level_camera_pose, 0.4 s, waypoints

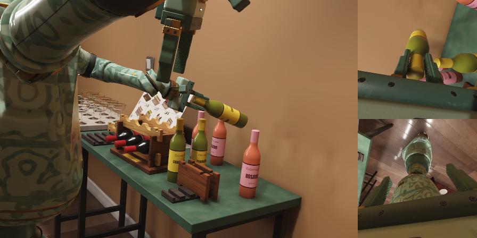R -7 44 624, -13 99 9, -20 7 -98, 110. L 104 198 1277, 87 31 38, -28 95 -12, 29. Base. Camera 495, 2 20 98, 100 -9 0
R498511406487599509480507402110 L526549569587531538472595488029 B500500500

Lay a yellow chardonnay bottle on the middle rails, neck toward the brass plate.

L526549570587529539473596489000 B503480520
